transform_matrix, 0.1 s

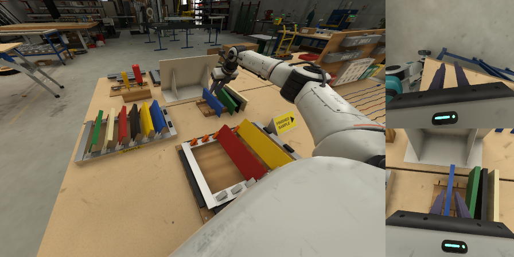R 665 -564 122, 49 -6 -87, -24 -97 -7, 31. L 391 350 168, 0 0 -100, 97 22 0, 29. Base. Head -34 43. Camera 139 -47 488, 60 -41 -68, -57 -82 0
right matrix: 0.838 -0.241 0.490 0.665 -0.244 -0.968 -0.057 -0.564 0.488 -0.072 -0.870 0.122; gripper: 0.031
left matrix: -0.223 0.975 0.000 0.391 0.975 0.223 -0.002 0.350 -0.002 -0.001 -1.000 0.168; gripper: 0.029
base: 0.000 0.000 0.000
head: -0.601 0.750

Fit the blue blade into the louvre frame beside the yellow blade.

right matrix: 0.834 -0.244 0.495 0.667 -0.241 -0.968 -0.070 -0.566 0.497 -0.061 -0.866 0.119
left matrix: -0.223 0.975 -0.001 0.391 0.975 0.223 -0.003 0.350 -0.003 -0.001 -1.000 0.168
base: 0.000 0.000 0.001
head: -0.599 0.750
